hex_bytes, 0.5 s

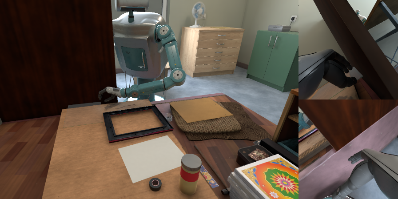R -250 585 1287, 82 54 -19, -45 40 -79, 96, tips 15 -12 123, 21 106 124, 4 106 125. L -292 517 1070, -69 71 13, 72 67 15, 24, tips 15 -27 125, 21 -66 126, 4 -66 125. Camera 616, 1 44 90, 100 -2 0

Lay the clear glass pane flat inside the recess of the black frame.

80080080080080080000080080080080080080080080080081482D85B800800800BFC800800800800800800800800800
